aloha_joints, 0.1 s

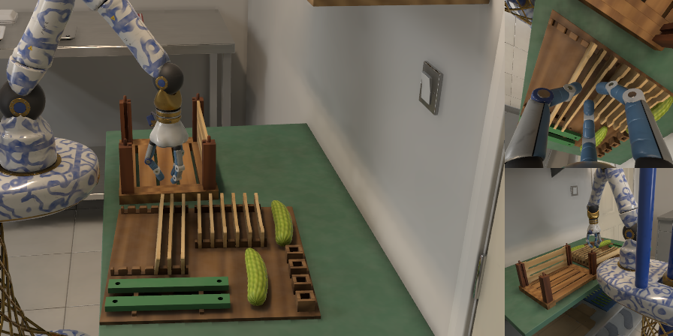R joints -2 19 -22 123 11 40 -24, 410 -108 144, -1 1 -100, 100 -6 -1, 26, tips 0 -21 147, 18 11 147, -18 10 147. Torso joints 572. Base. Camera 345 -1760 956, 15 89 -43, 99 -15 2
[-0.041, 0.326, -0.389, 2.152, 0.194, 0.705, -0.424, 0.18, 0.000, -0.021, 0.147, 0.018, 0.011, 0.147, -0.018, 0.010, 0.147, 0.572, 0.000, 0.000, 0.000]

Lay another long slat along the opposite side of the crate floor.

[0.075, 0.356, -0.403, 2.155, 0.217, 0.683, -0.553, 0.18, 0.000, -0.021, 0.147, 0.018, 0.010, 0.147, -0.018, 0.011, 0.147, 0.572, 0.000, 0.000, 0.000]
